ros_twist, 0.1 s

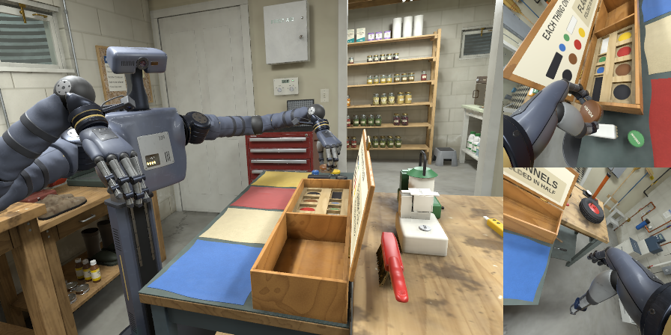R 469 -317 247, 0 0 -100, 100 0 0, 96, tips 15 -12 123, 21 106 124, 4 106 125, -13 107 122, -28 104 102. L 515 482 120, 0 0 -100, -83 56 0, 45, tips 15 -15 125, 24 -75 126, 6 -76 125, -10 -43 56, -22 -42 51. Base. Camera 1039 -618 432, -61 75 -25, 78 62 -7

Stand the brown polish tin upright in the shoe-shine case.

right_twist: {linear: {x: 0.000, y: 0.000, z: 0.000}, angular: {x: 0.00, y: 0.00, z: 0.00}}
right_gripper: {position: 0.096}
right_thumb: {thumb_x: 0.000, thumb_y: 0.000, thumb_z: 0.000}
right_index: {index_x: 0.000, index_y: 0.000, index_z: 0.000}
right_middle: {middle_x: 0.000, middle_y: 0.000, middle_z: 0.000}
right_ring: {ring_x: 0.000, ring_y: 0.000, ring_z: 0.000}
right_little: {little_x: 0.000, little_y: 0.000, little_z: 0.000}
left_twist: {linear: {x: 0.012, y: -0.154, z: 0.000}, angular: {x: -0.09, y: -0.05, z: -0.57}}
left_gripper: {position: 0.030}
left_thumb: {thumb_x: 0.000, thumb_y: 0.000, thumb_z: 0.000}
left_index: {index_x: 0.000, index_y: 0.000, index_z: 0.000}
left_middle: {middle_x: 0.000, middle_y: 0.000, middle_z: 0.000}
left_ring: {ring_x: 0.000, ring_y: 0.000, ring_z: 0.000}
left_little: {little_x: 0.000, little_y: 0.000, little_z: 0.000}
cmd_vel: {linear: {x: 0.000, y: 0.000}, angular: {z: 0.00}}
